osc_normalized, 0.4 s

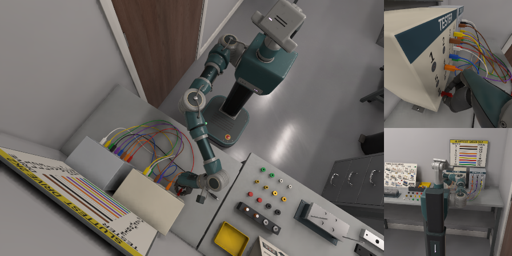R 713 11 68, 56 4 -83, -3 -100 -7, 0, tips 14 37 123, 16 58 125, 7 45 62, -10 43 56, -22 42 51. Base. Camera 704 -1 1003, -28 -11 -95, -55 84 6

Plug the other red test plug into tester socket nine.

[0.049, 0.004, 0.003, 0.000, 0.000, 0.000, 1.00, 0.000, 0.000, 0.000, 0.000, 0.000, 0.000, 0.000, 0.000, 0.000, 0.000, 0.000, 0.000, 0.000, 0.000, 0.000, 0.000, 0.000, 0.000]
